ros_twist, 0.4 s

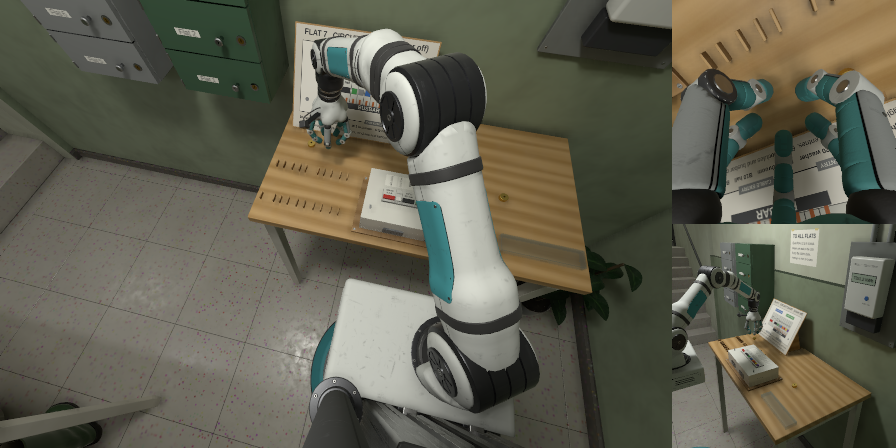R 604 361 99, -3 1 -100, 99 14 -3, 41, tips 0 -29 147, 28 -9 147, 17 23 147, -17 22 146, -28 -9 147. Base. Camera 4 203 760, 43 10 -90, 23 -97 0

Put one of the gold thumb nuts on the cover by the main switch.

twist: {linear: {x: 0.075, y: 0.136, z: -0.046}, angular: {x: -0.01, y: -0.04, z: 0.63}}
gripper: {position: 0.041}
thumb: {thumb_x: 0.000, thumb_y: 0.000, thumb_z: 0.000}
index: {index_x: 0.000, index_y: 0.000, index_z: 0.000}
middle: {middle_x: 0.000, middle_y: 0.000, middle_z: 0.000}
ring: {ring_x: 0.000, ring_y: 0.000, ring_z: 0.000}
little: {little_x: 0.000, little_y: 0.000, little_z: 0.000}
cmd_vel: {linear: {x: 0.000, y: 0.000}, angular: {z: 0.000}}
